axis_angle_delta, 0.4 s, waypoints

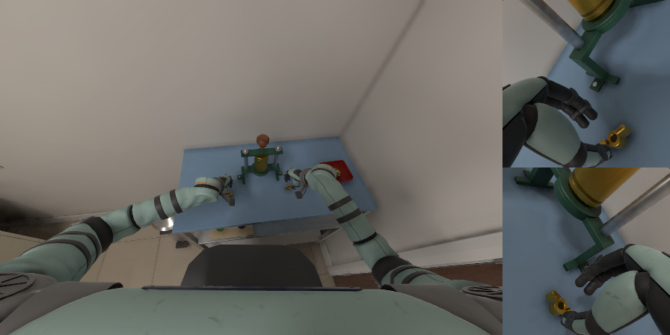R 439 -168 50, 0 0 -100, 89 46 0, 29, tips 13 19 104, 20 60 105, 5 61 105. L 407 103 49, 0 0 -100, -97 23 0, 29, tips 13 -18 105, 20 -60 106, 6 -60 105. Base. Camera 85 0 684, 57 0 -82, 1 -100 0

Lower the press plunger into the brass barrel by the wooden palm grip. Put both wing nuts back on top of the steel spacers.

right position: 0.1 -0.1 0.0; rotation: 1.00 -0.04 0.02 0.1; thumb: 0.0 0.0 0.0; index: 0.0 0.0 0.0; middle: 0.0 0.0 0.0
left position: 0.1 -0.2 0.0; gripper: 2.9; thumb: 0.0 0.0 -0.1; index: 0.0 0.0 0.0; middle: 0.0 0.0 0.0
base: 0.0 0.0 0.0
